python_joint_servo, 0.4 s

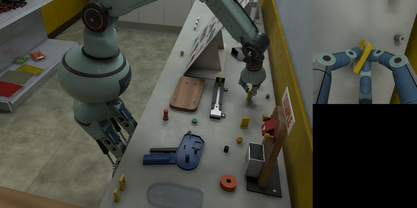R joints 5 49 77 28 42 -7, 620 16 50, 15 29 -94, 94 -33 5, 3, tips 0 -14 146, 6 5 144, -5 5 146. Torso joints 280. Base. Camera 463 -983 704, -20 76 -62, 97 25 0
arm.servo_j([0.094, 0.860, 1.343, 0.490, 0.740, -0.122])
arm.gripper.move(0.003)
arm.move_thumb(0.000, -0.014, 0.146)
arm.move_index(0.006, 0.005, 0.144)
arm.move_middle(-0.005, 0.005, 0.146)
torso.move(0.280)
base.move(0.000, 0.000, 0.000)

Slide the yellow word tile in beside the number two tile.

arm.servo_j([0.107, 0.690, 1.486, 0.393, 0.704, -0.116])
arm.gripper.move(0.015)
arm.move_thumb(0.000, 0.007, 0.134)
arm.move_index(-0.016, -0.010, 0.128)
arm.move_middle(0.018, -0.011, 0.127)
